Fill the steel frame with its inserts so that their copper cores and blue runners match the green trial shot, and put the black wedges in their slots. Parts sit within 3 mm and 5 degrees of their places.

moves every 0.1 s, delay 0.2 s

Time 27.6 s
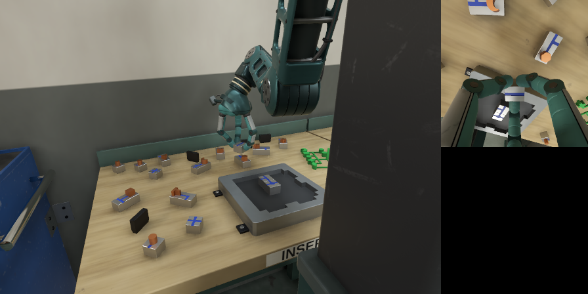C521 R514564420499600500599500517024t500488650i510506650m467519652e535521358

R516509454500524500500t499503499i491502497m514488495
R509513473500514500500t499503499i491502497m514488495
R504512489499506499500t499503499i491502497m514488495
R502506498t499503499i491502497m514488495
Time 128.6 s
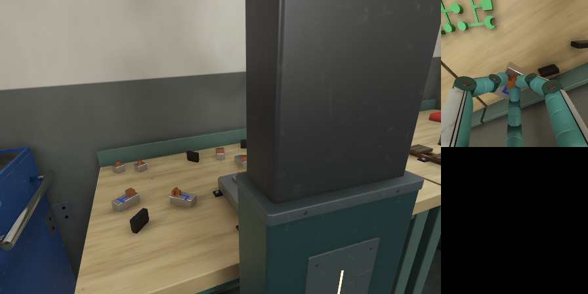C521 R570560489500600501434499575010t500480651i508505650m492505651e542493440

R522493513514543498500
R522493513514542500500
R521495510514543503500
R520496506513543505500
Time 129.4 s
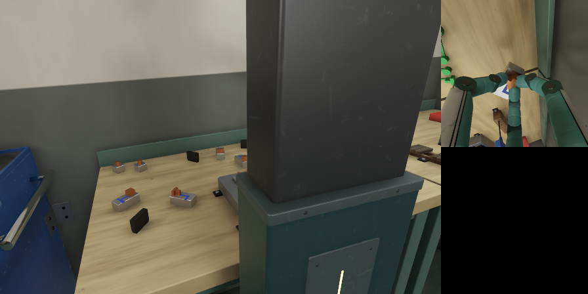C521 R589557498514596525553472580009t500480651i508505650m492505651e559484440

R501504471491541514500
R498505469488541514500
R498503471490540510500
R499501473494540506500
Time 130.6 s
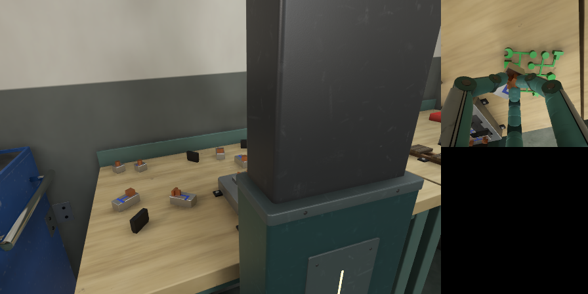C521 R578560454500600500582500442010t500480651i508505650m492505651e543519396

R464498442500519500500m540475454
R463499442499519500500m539475454
R463501443499519500500m539475454
R464504446499518500500m539475454
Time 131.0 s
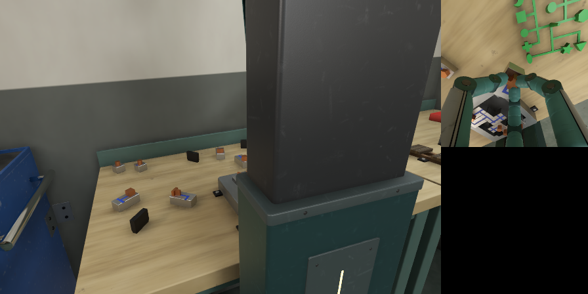C521 R562560428500600501561501421009t500480651i508505650m492505651e519523374

R466508451499517500500m539475454
R475511465499512500500t499537473m539475454
R486512481500507500500t499537473m539475454
R495508493t499537473m539475454
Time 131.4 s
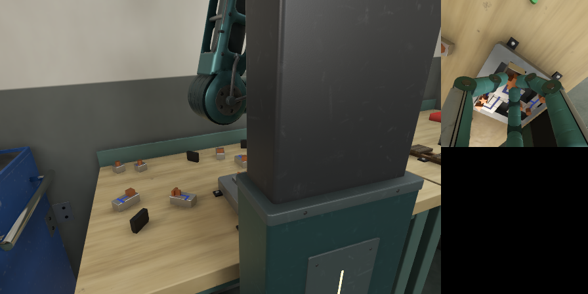C521 R546562406500600500538500407009t500480651i508505650m492505651e491516364

Rt499537473m539475454
R501499500t499537473m539475455
Rt499537473m539475455
Rt499537473m539475455
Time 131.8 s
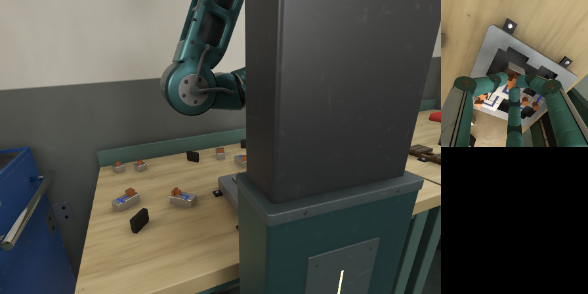C521 R544565403500600501534501406009t500480651i508505650m492505651e487514364

Rt499537473m539475454
Rt499537473m539475454
R500500500t499537473m539475455
Rt499537473m539475455
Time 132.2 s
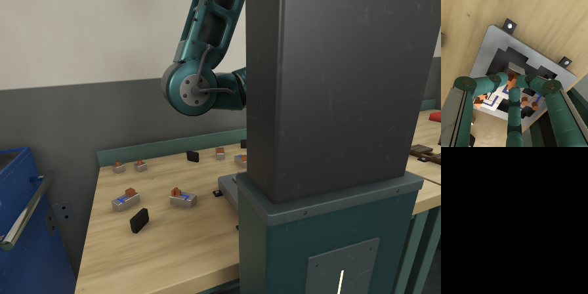C521 R543565403501600501534500406009t500480651i508505650m492505651e487514364

R500499499t499537473m539475455
Rt499537473i459477454m539475455
Rt499537473i459477454m539475455
R502499501499500502500t499537473i459477454m539475455
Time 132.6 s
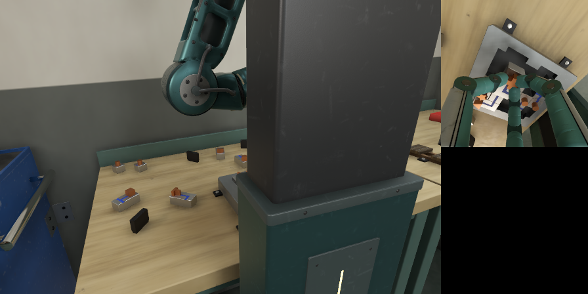C521 R544566403500600501534500406010t500480651i508505650m492505651e487514364

R505499502497500505500t499537473i459477454m539475455
R507499502497501505500t499537473i459477454m539475455
R504500500t499537473i459477454m539475455
R501503500t499537473i459477454m539475455
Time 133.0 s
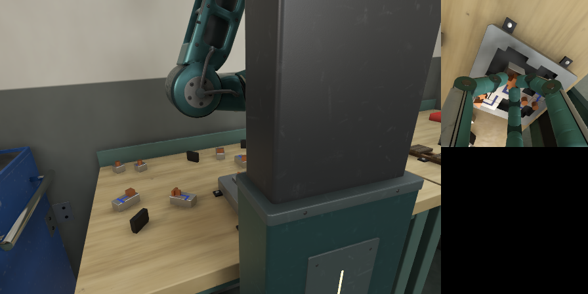C521 R545566403496600498534499406010t500480651i508505650m492505651e492516365

R499505500t499537473i459477454m539475455
R499506499t499537473i459477454m539475455
R499507499t499537473i459477454m539475455
R500506500t499537473i459477454m539475455
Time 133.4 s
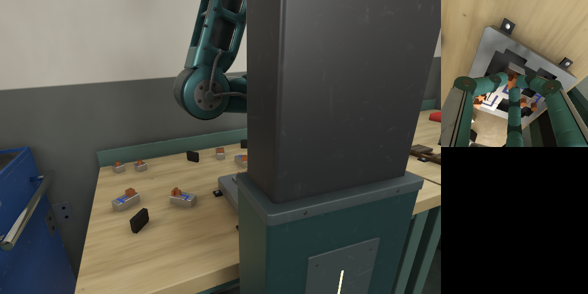C521 R545568403495600497533499406010t500480651i508505650m492505651e492516366

R501506500t499537473i459477454m539475455
R500505499t499537473i459477454m539475455
R498503498t499537473i459477454m539475455
R497503498t499537473i459477454m539475455
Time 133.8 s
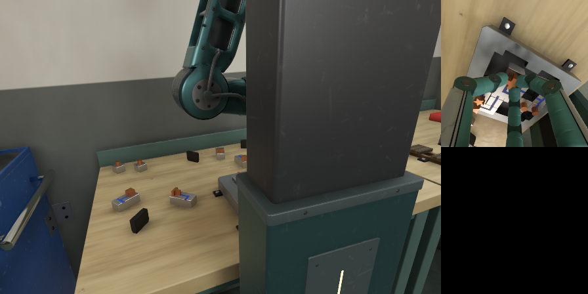C521 R545571403495600497533499406010t500480651i508505650m492505651e492516366

R499502498t499537472i459477454m539475454
R500502499t499537472i459477454m539475454
R500503500t499537472i459477454m539475454
R500504500t499537473i459477454m539475454
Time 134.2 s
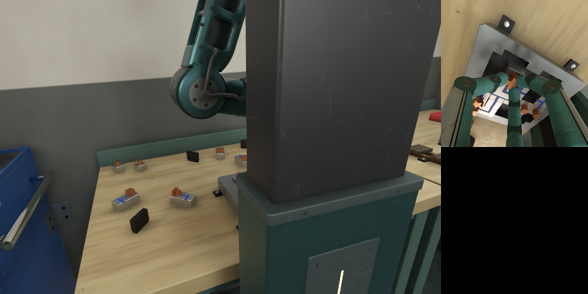C521 R545572402495600498533499406009t500480650i508505650m492505651e491516366

R500505499t499537473i459478454m539475454
R500505499t499537473i459478454m539475454
R500504500t499537473i459478454m539475454
R500503500t499537473i459478454m539475454
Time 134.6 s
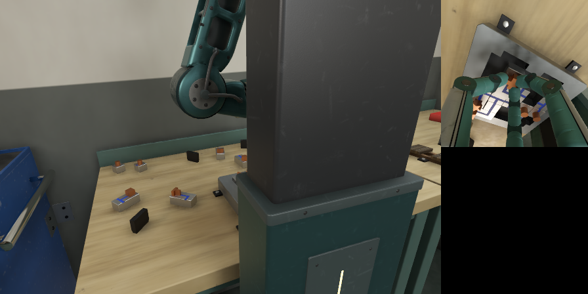C521 R545575402495600498533499406009t500480650i508505650m492505651e491516366

Rt499537473i459478454m539475454
Rt499537473i459478455m539475455
Rt499537473i459478455m539475455
Rt499537473i459478455m539475455
R500500500t500521489i475487481m524484481
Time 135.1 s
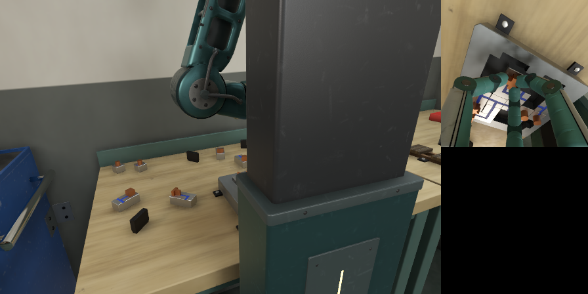C521 R545576402495600498533499406010t500480651i508505650m491505651e491516366

Rt500499500i499500500m501500500
Ri501500500m499500500
Rt500499500i501500500m499501500
Rt500499499i501501499m499501499
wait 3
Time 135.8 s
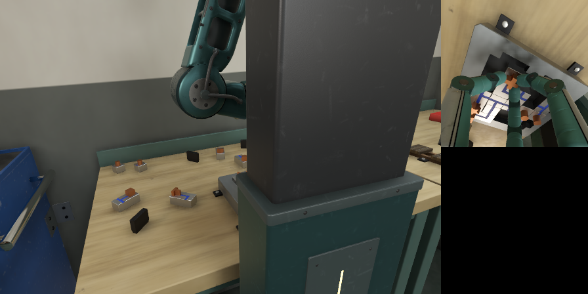C521 R545576402495600497533499406017t500476650i511506651m489507651e491516366

R500495500
R500486500t500501500
R500483504500499500500
R501488511500496500500t500500501i504502501m496502500
R501494524500492500500t500500502i504502502m496502501
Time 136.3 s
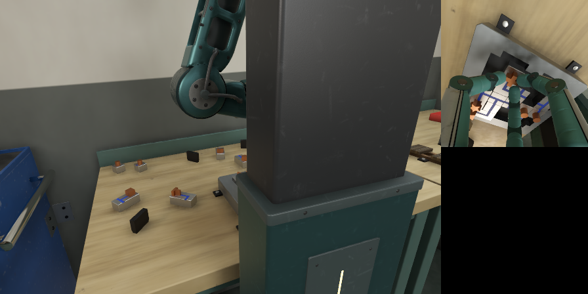C521 R545572402495600498534499406016t500477650i511507650m489507651e491516366

R498498541501488500500t500501502
R488499553502484500500t500502501
R475500556502481500500t500504501
R463500552502480500500t500502499i498499499m502499499
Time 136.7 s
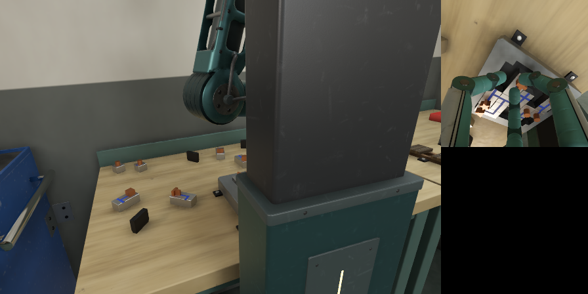C521 R544570416496600497547499412021t500477652i515508652m485508652e506520361

R455500546502480500500t500508497i489494495m511494495
R448500539502481500500t500502499i498499499m502499499
R444500533501482501500t500507497i493496496m507496496
R442500528501483501500t500498502i506504503m493504503
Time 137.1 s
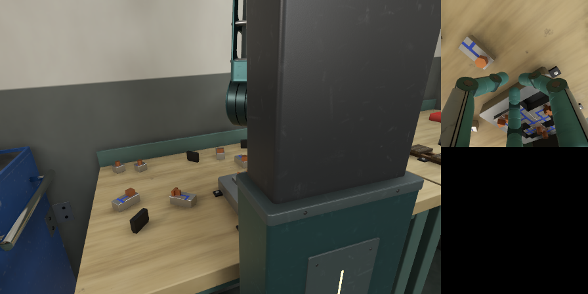C521 R528570438498600498571500429010t500483651i510506650m490506650e520522366

R440500524502485501500
R438500519502486501500
R438500516501486500500
R437500512501487500500
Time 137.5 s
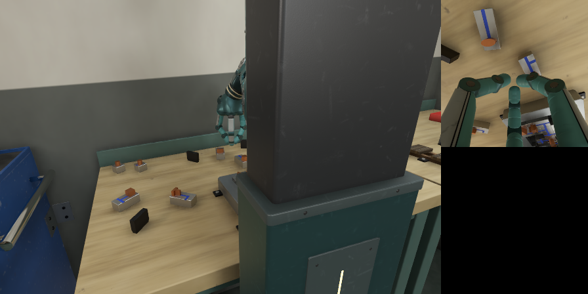C521 R502570450499600499586501448016t500483652i513508652m486508652e524523378

R436500507501487501500
R436500501500488501500
R436500496500488501500
R436500491501488501500
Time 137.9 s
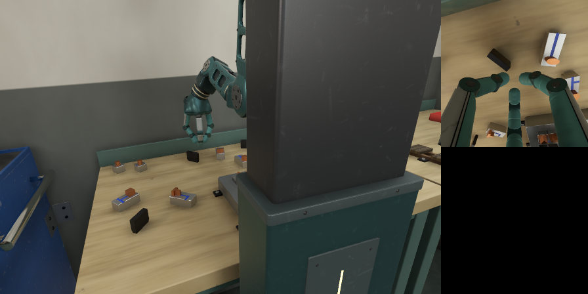C521 R475570455500600499594500467019t500482653i515509653m484509652e517522391

R438500486501489500500
R440500482500490500500
R444499480500490501500
R455500482500492501500
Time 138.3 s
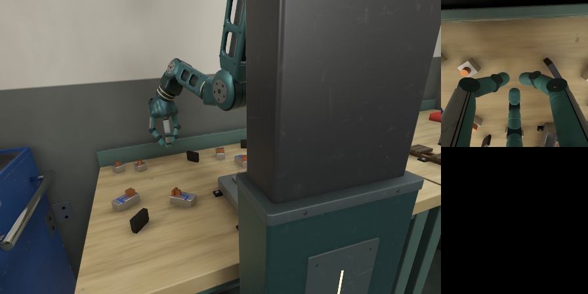C521 R447570450500600500599500483019t500482653i515509653m484509652e505518398

R470501487500495501500
R484501493500497501500
R495501497
hold
